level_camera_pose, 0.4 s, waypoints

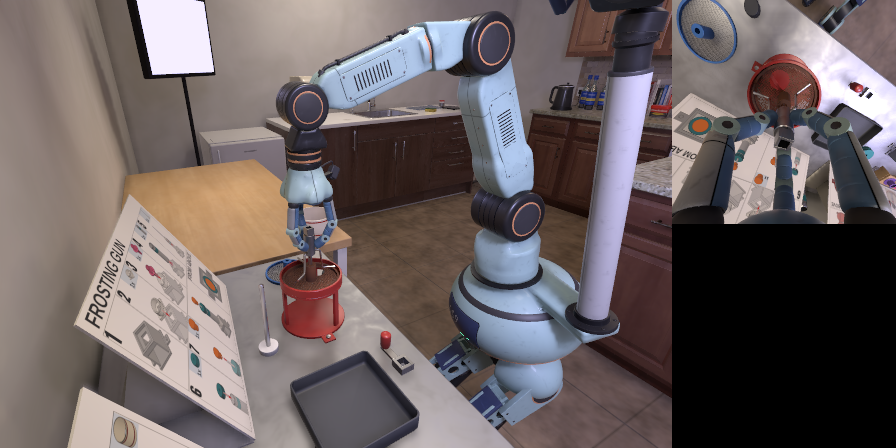R -57 314 608, 0 100 1, 46 1 -89, 16, tips 0 -17 146, 14 7 146, -13 8 146. Base. Camera 498, -1 42 91, 100 2 0
R486578402500600501546501411016t500500500i500500500m500500500 B500500500

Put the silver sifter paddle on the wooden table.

R485558405500600501546501411001t500512495i483491490m516490490
